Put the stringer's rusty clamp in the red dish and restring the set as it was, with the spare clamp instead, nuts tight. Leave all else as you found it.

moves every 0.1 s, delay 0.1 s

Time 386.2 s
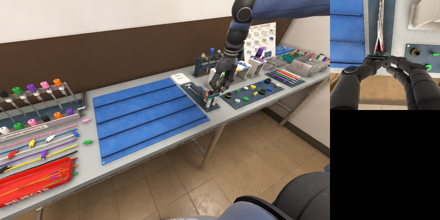C544 R571604397500600500596500529013t500481676i515518678m485514678e652494328 E486544

R498501500500546500500e503507502
R499501500500547500500
R499501501500547500500e503507502
R499501501500547500500
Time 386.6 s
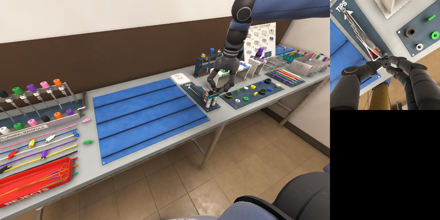C544 R571604397500600500595500468013t500481676i515518678m485514678e653495329 E486544

R499501500500547500500e503507501
R500501500500547501500
R500500500500547501500e504509501
R500501500500547500500
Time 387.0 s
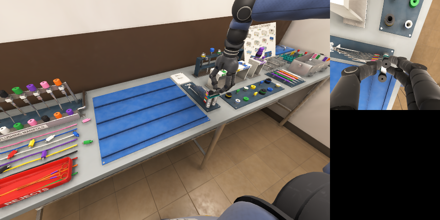C544 R571604398499600500543500410013t500481675i515518678m485514678e654498329 E486544

R500501500500547500500e502506502
R501501500500547500500
R501501499500547500500e503507501
R501501499500547500500
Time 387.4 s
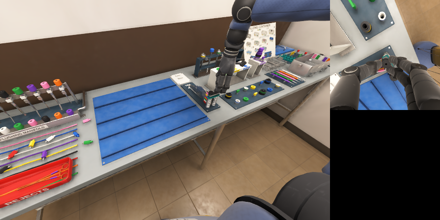C544 R572604398500600500473500404013t500481675i515518678m485514678e654500330 E486544

R501501499500547500500e503507500
R501501498500547500500
R500501498500547500500e504507500
R501501498500547500500
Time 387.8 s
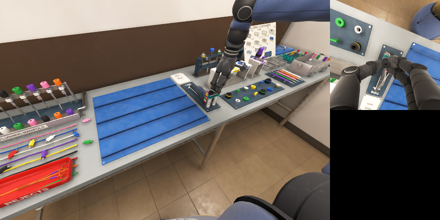C544 R572604398500600500416500445013t500481676i515518677m485514678e655501330 E486544

R500501498500546500500e504507500
R500501498500547500500
R500501497500547500500e503506500
R500501497500547500500
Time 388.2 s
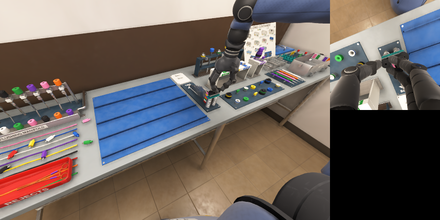C544 R573604398500600500400500505013t500481676i515518677m485514678e656503330 E486544

R499501497500547500500e503506500
R499501497500547500500
R499501497500547500500e502506501
R498501497500547500500
